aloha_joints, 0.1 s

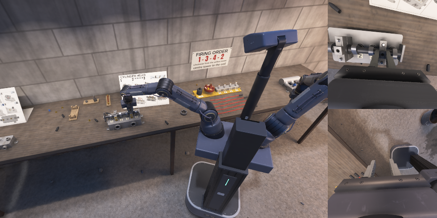R joints 29 11 9 105 -24 59 -100, 381 -386 186, 0 0 -100, -100 -1 0, 40. L joints 112 36 33 60 -10 62 -56, 65 782 129, 18 11 -98, 51 -86 0, 19. Torso joints 575. Base. Camera -786 229 1037, 70 23 -68, 29 -96 -2
[1.950, 0.627, 0.583, 1.050, -0.183, 1.077, -0.982, 0.17, 0.510, 0.189, 0.157, 1.830, -0.416, 1.038, -1.740, 0.36, 0.575, 0.000, 0.000, 0.000]

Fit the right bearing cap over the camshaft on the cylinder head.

[1.948, 0.631, 0.582, 1.040, -0.184, 1.080, -0.983, 0.31, 0.510, 0.189, 0.157, 1.829, -0.416, 1.039, -1.740, 0.36, 0.575, 0.000, 0.000, 0.000]
